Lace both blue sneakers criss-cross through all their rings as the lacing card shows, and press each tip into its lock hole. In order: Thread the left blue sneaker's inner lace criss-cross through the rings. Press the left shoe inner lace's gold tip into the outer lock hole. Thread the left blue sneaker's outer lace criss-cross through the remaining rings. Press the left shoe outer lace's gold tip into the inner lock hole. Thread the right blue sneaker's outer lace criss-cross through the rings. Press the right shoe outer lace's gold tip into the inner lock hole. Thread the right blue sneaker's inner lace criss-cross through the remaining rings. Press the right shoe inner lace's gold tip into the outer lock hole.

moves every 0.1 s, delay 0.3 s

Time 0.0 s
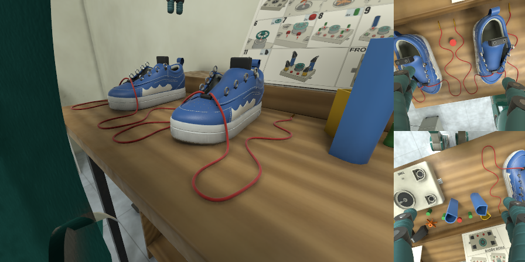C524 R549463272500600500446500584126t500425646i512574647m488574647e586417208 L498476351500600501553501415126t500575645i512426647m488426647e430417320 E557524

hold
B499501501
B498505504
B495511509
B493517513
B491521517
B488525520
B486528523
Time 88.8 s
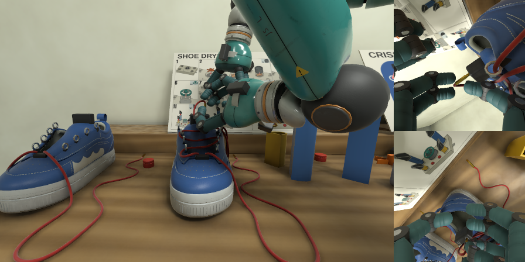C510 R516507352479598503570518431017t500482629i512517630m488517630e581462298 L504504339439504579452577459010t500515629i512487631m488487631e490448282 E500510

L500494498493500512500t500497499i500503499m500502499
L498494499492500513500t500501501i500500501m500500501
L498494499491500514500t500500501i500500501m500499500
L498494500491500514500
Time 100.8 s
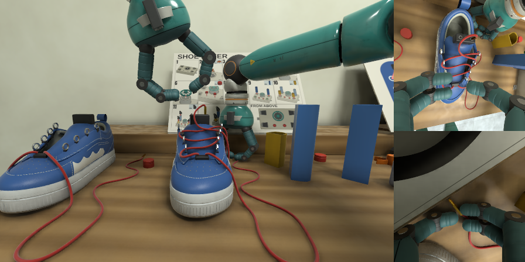C510 R526543358500600500585499447002t500491629i512508630m488511628e574478301 L496500321533591525594466499018t500518630i512483631m488483631e409430282 E500510

Rt500502498i500497498m500499501
hold
R499503500i500498499 L500500501497491497500
R499499500 L500500501491475493500
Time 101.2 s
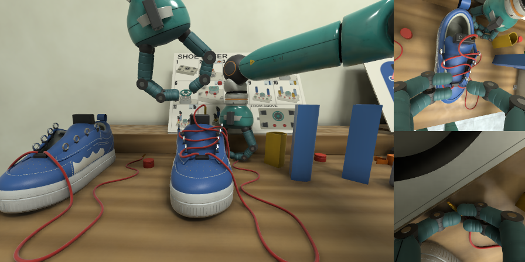C510 R526543358500600500585500447000t500493629i512505631m488512628e574477301 L496500321533591525594466499018t500518630i512483631m488483631e409430282 E500510

R499495500 L500500500486464490500
R500492500 L500500500485461490500e503492497
R500490500 L499500500488467492500
R500490500 L500500500493479494500
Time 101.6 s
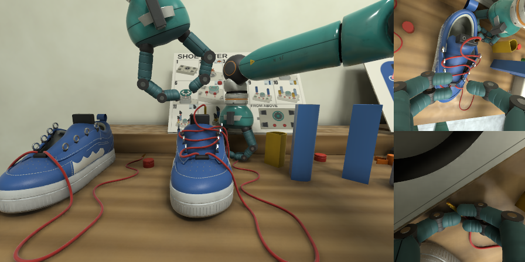C510 R526543358500600499585499447000t500493629i512505630m488511628e574477300 L496500321534591525591461518018t500518630i512483631m488483631e409430282 E500510

R500494500 L500501500496490497500
R500497500
hold
hold
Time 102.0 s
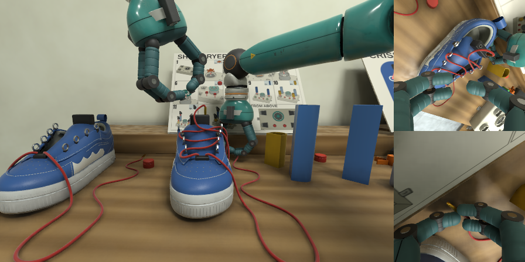C510 R526539357500600500585500447000t500493629i512505630m488511629e574475300 L496500321534591525566458562018t500518630i512483631m488483631e410428281 E500510

hold
R500489497 L501500500499494505500
R500477493500499500500 L501500500499489509500
R501473490501496500500 L502499500499489509500
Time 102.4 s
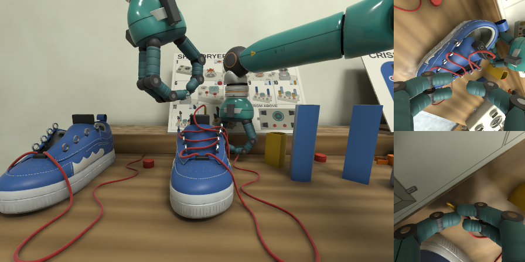C510 R526538357500600500585500447000t500493629i512505630m488511629e574475300 L496500321534591525564459565018t500518630i512483631m488483631e410428281 E500510

R502475487501492500500 L501500500499492507500
R503476486503487500500 L500500500499496504500
R504476484504484499500
R504477483504483499500
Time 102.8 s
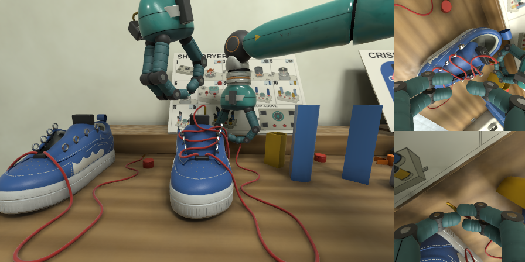C510 R526529354500600501587500450000t500493629i512505630m488511629e577471300 L496500321520594527559467574018t500518630i512483631m488483631e417424281 E500510

R503477483504482499500e518485492 L500501499
R502481483504482499500e518486491 L500502498
R501487483504482499500 L501503496
R498493483504482499500 L502505494
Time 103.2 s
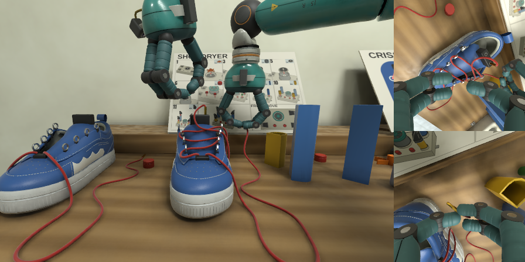C510 R528519347501600507596502472000t500493629i512505630m488511629e585465297 L496500321518595527558468575018t500518630i512483631m488483631e419423281 E500510

R496498483504482500500 L502507492
R495502483504482500500 L503508491
R494503482504482499500 L503509490
R494504483504483499500 L503509489e505497499
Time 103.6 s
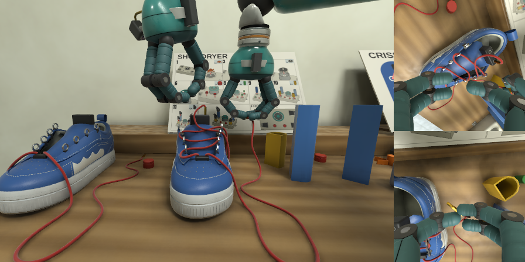C510 R528514340499599514600501500000t500493629i512505630m488511629e592461294 L497502319518595527558468575018t500518630i512483631m488483631e420423282 E500510

R493505483505483500500 L503510489e505496499
R494505482505482500500 L503509489
R494505482504482499500 L503509489
R494505482504482499500 L503510489e502505505
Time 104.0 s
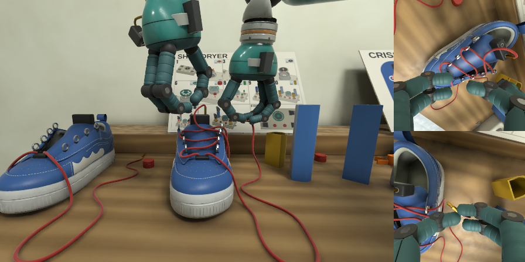C510 R525515333495598520596499526000t500493629i512505630m488511629e596461292 L498506314518595527558468575018t500518630i512483631m488483631e421422282 E500510

R494505483504482500500 L503509490e499510507
R494505483504482499500 L503509490e501508506
R494505482505483499500 L503509489
R494503483505483500500 L504509489
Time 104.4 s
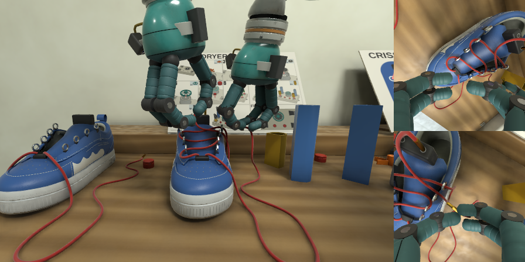C510 R522517325490596525586496552000t500493629i512505630m488511629e600462290 L499510309518595527558468575018t500518630i512483631m488483631e423423282 E500510

R494505483504483500500 L504510490
R495507488503486499500 L504510493
R497510493502489499500 L504512496
R498512499501494500500e500503500 L505514501
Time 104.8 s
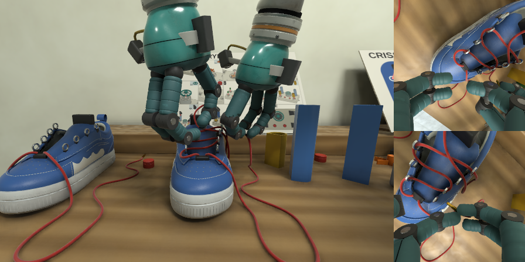C510 R519519317484594529569490572000t500493629i512505630m488511629e603463288 L501514305518595527558468575018t500518630i512483631m488483631e425425285 E500510

R500514503 L505514504
R500509504 L503509504
hold
R500500500
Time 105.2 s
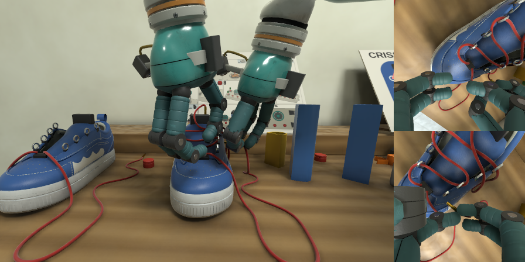C510 R518523315481594529559488580000t500493629i512505630m488511629e604465288 L503519304518595527558468575018t500518630i512483631m488483631e428426287 E500510

hold
R500500500501500500500
R499501501501499501500
R497502502
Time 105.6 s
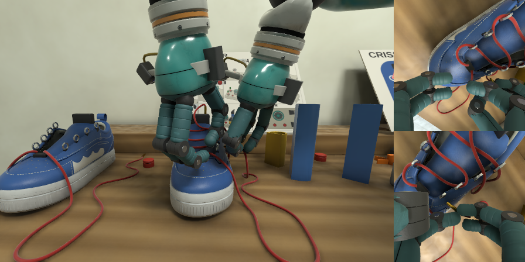C510 R518525316480594529559488580000t500493629i512505630m488511629e604466288 L504520305518595527558468575018t500518630i512483631m488483631e429428288 E500510

R496502503500498502500
R496502503501498502500 L500500501501500500500
L501500504504499502500
L501501506508499505500
